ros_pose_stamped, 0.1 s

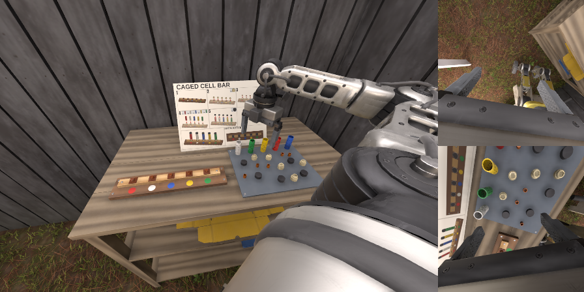R 315 -452 141, 0 0 -100, -100 4 0, 110. L 340 331 318, 0 0 -100, 0 -100 0, 110. Base. Head -44 38. Camera 102 -60 438, 57 -54 -62, -69 -72 0
right_pose: {position: {x: 0.3154, y: -0.4525, z: 0.1414}, orientation: {x: -0.695, y: 0.719, z: -0.001, w: 0.000}}
right_gripper: {position: 0.1100}
left_pose: {position: {x: 0.3399, y: 0.3310, z: 0.3185}, orientation: {x: 1.000, y: 0.000, z: 0.000, w: 0.000}}
left_gripper: {position: 0.1100}
base: {forward: 0.0000, left: 0.0000, turn_left: 0.000}
head: {pan: -0.766, tilt: 0.669}

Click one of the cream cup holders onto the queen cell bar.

right_pose: {position: {x: 0.3161, y: -0.4546, z: 0.1369}, orientation: {x: -0.695, y: 0.719, z: -0.001, w: 0.000}}
base: {forward: -0.0001, left: 0.0000, turn_left: 0.000}
head: {pan: -0.764, tilt: 0.669}
